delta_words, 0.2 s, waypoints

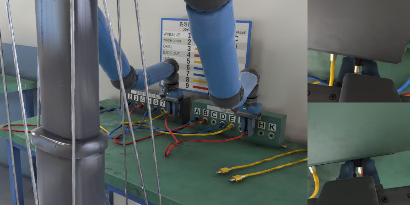R 380 439 1280, 10 99 13, 79 0 -61, 16. L 99 438 1505, 11 98 14, 79 1 -62, 17. Base. Camera 495, 1 25 97, 100 -2 0

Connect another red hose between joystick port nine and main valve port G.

R right 5 away 4 tipaway 0 close 16 L right 4 away 5 tipaway 0 close 17 B500500500
